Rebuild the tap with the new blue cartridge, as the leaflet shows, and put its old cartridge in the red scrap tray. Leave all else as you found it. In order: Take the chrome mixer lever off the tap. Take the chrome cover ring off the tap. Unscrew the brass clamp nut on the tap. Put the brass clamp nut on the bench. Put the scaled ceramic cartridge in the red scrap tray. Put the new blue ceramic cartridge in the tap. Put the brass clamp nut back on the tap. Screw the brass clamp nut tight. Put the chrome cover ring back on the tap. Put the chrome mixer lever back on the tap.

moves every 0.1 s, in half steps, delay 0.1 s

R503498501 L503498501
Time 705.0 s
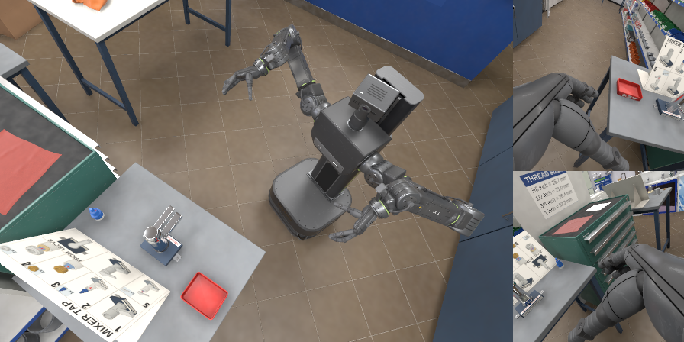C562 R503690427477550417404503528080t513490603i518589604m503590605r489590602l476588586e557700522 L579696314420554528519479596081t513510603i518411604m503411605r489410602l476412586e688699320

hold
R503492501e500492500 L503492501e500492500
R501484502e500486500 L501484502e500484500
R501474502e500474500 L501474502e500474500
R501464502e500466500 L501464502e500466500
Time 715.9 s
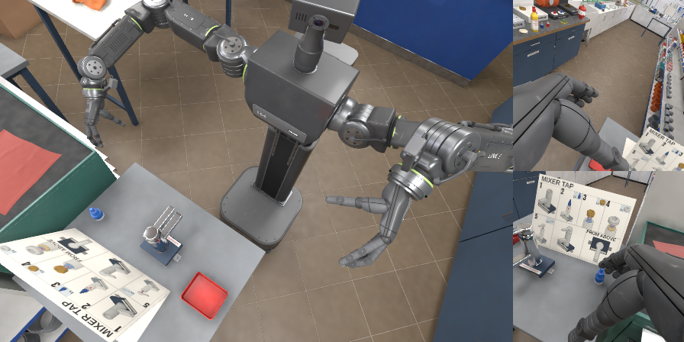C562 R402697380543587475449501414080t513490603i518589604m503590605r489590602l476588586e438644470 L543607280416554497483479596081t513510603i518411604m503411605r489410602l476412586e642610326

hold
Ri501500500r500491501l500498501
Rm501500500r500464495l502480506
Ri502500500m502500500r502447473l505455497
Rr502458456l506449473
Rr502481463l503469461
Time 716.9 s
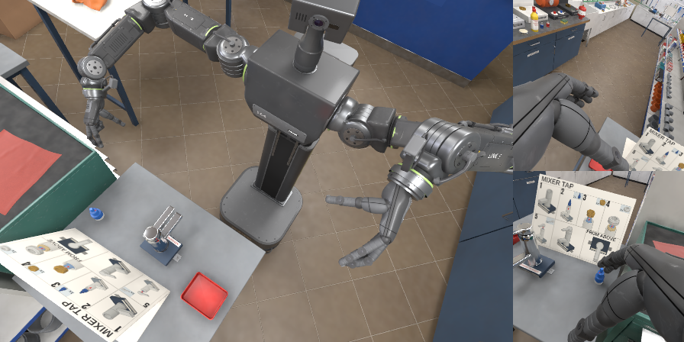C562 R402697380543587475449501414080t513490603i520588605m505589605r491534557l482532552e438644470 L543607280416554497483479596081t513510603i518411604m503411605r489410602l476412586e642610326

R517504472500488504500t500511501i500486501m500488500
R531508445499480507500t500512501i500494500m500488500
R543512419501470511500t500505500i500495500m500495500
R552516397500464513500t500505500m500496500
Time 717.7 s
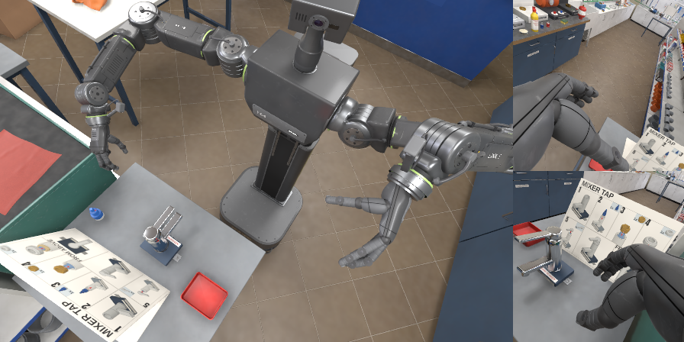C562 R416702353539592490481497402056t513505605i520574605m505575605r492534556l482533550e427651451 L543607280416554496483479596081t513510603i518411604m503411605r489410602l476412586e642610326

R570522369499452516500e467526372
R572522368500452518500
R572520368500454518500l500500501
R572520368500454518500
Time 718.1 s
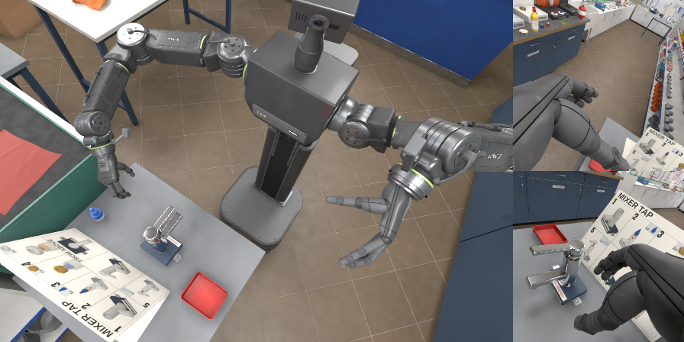C562 R426706332532595499507497400058t513504605i520575605m505575605r492534556l482532550e423655431 L543607279416554496483479596081t513510603i518411604m503411605r489410602l476412586e642610326

R572522368500454518500
R568520374499454516500
R564520385499458516500
R553516403500464513500r500500499
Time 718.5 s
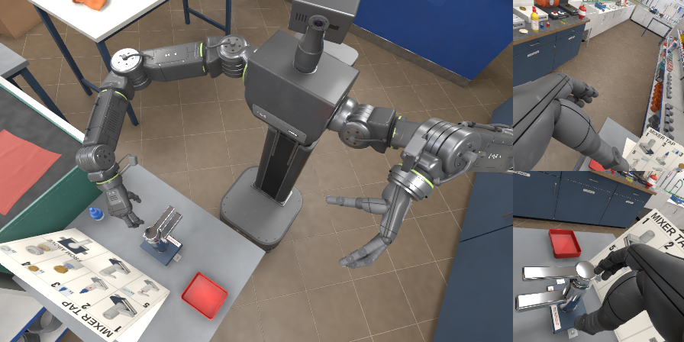C562 R436710313524597506531499405058t513504605i520575605m505575605r492534556l482533550e424659408 L543607279416554496483479596081t513510603i518411604m503411605r489410602l476412586e642610326

R543512424499472512500e531506403
R529506450499482507500e523500433
R516502472
R506500490499496503500
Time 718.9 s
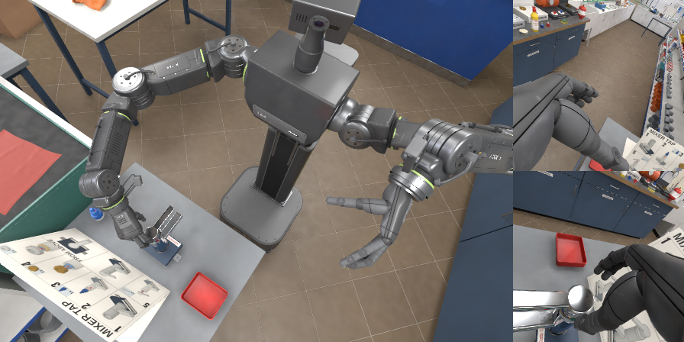C562 R440711305520598509540500409058t513504605i520575605m505575605r492534555l482533550e428659395 L543607279416554497483479596081t513510603i518411604m503411605r489410602l476412586e642610326

hold
hold
hold
hold
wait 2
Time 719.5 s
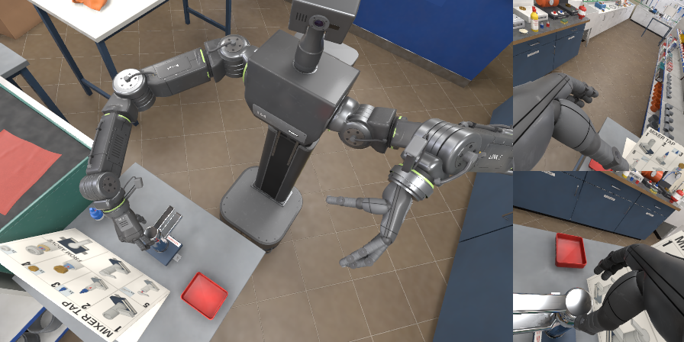C562 R440711305519598508541500409058t513504605i520575605m505575605r492534555l482533550e428659394 L543607279416554497483479596081t513510603i518411604m503411605r489410602l476412586e642610326

R500500504
hold
hold
R499498503
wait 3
R503512505
R505524506500502500500
R506538508
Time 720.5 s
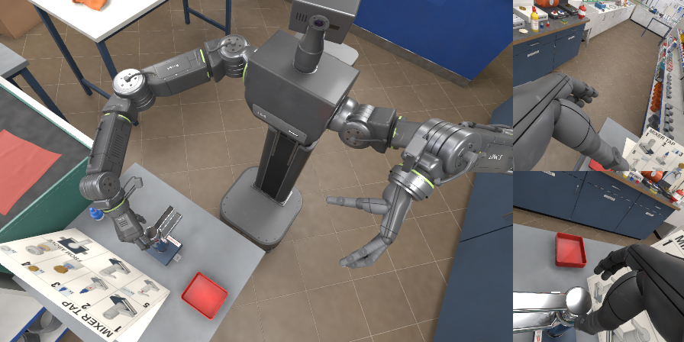C562 R440713305519598509541500409058t513504605i520575605m505575605r492534555l482533550e428660395 L543607279416554497483479596081t513510603i518411604m503411605r489410602l476412586e642610326

R506542508
R506538508500502500500
R506532508
hold
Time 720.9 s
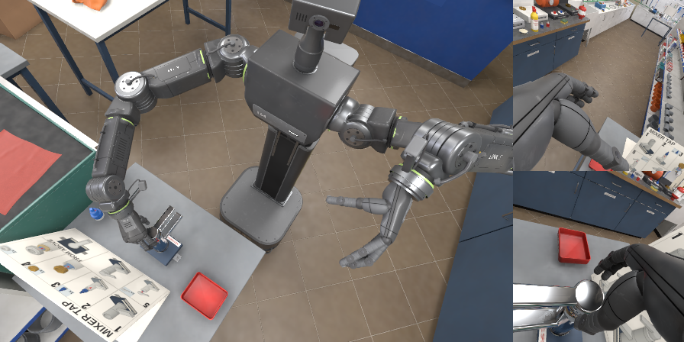C562 R441718306519598508540500408058t513504605i520575605m505575605r492534555l482533550e429663395 L543607279416554497483479596081t513510603i518411604m503411605r489410602l476412586e642610326

R503510505
hold
hold
hold
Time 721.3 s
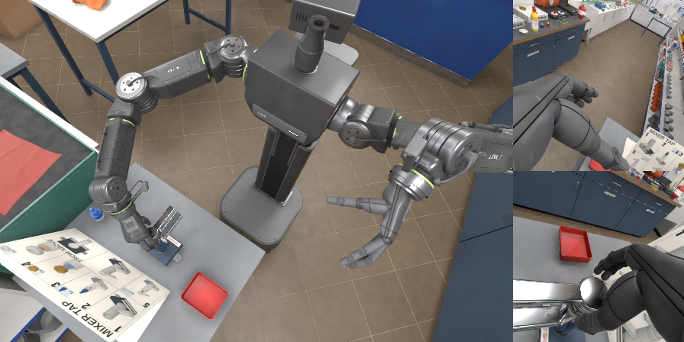C562 R441720306519598508540500408058t513504605i520575605m505575605r492534555l482533550e429664396 L543607279416554497483479596081t513510603i518411604m503411605r489410602l476412586e642610326

Rt500503500i500497500m500497500
Rt500505500i500495500m500495500
Ri500495500m500495500
Rt500505500i500495500m500495500
Rt500504500i500495500m500495500
Rt500504500i500495500m500495500
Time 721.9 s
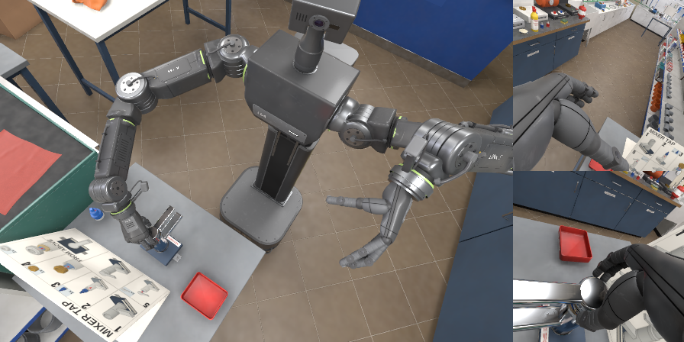C562 R441720306519598508540500408046t513510605i520568605m505569605r492534555l482533550e429664396 L543607279416554497483479596081t513510603i518411604m503411605r489410602l476412586e642610326

Rt500504500i500495500m500495500
Rt500499500i500495500m500495500
Ri500498500m500495500
Rt500508499i500497499m500497499l500500499
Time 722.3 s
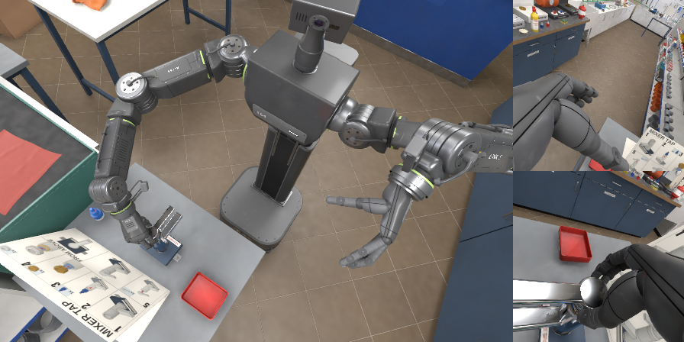C562 R441720306519598508540500408040t513511605i520563605m505563606r492534555l482533550e429664395 L543607279416554497483479596081t513510603i518411604m503411605r489410602l476412586e642610326

Rt501524495i499489497m500490496r500500498l501500498
Rt503537488i498483495m500484493
Rt504539486i498481495m499482493r500500497l501500498
Rt504539486i498479495m499480493l501500498
R501498502r500500498
